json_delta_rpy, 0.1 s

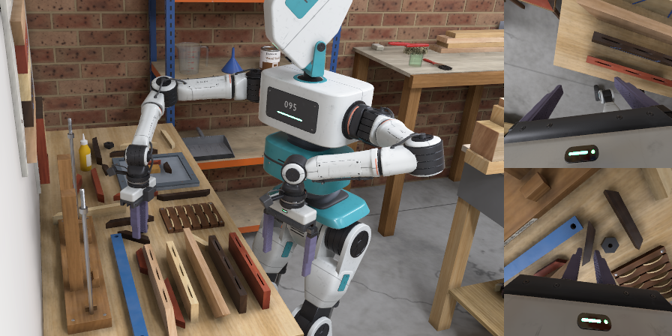R 529 -240 36, 0 0 -100, -91 -41 0, 29. L 400 250 138, 0 0 -100, 0 -100 0, 128. Base. Camera 1347 1035 957, -65 -64 -42, -72 69 6

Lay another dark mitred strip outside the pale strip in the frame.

{"right": {"position": {"x": 0.1, "y": 0.2, "z": -3.8}, "rotation": {"roll": 0.0, "pitch": 0.2, "yaw": 0.0}, "grip": 0.00}}
